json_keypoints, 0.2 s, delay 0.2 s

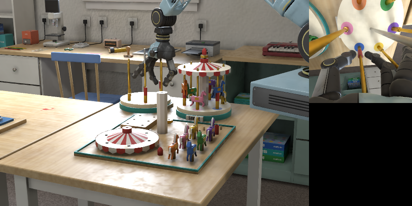R 858 -75 107, 7 1 -100, 96 26 7, 24, tips 0 -25 176, 30 118 162, 0 22 178, -30 115 165. Base. Camera -646 1410 575, 70 -67 -26, -70 -72 -1
{"arm": {"points": [849.1, -76.3, 226.8, 836.4, -80.8, 105.5, 879.0, -69.5, 108.7], "thumb": [0.0, -25.1, 175.6], "index": [30.3, 117.9, 162.3], "middle": [0.0, 22.4, 177.7], "ring": [-30.3, 115.0, 164.9]}, "base": [0.0, 0.0, 0.000]}

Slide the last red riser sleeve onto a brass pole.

{"arm": {"points": [849.2, -76.2, 281.1, 836.5, -80.7, 159.9, 879.2, -69.4, 163.0], "thumb": [0.0, -24.9, 175.5], "index": [30.3, 123.8, 157.9], "middle": [0.0, 23.1, 177.7], "ring": [-30.3, 124.0, 157.3]}, "base": [-0.2, 0.0, 0.000]}
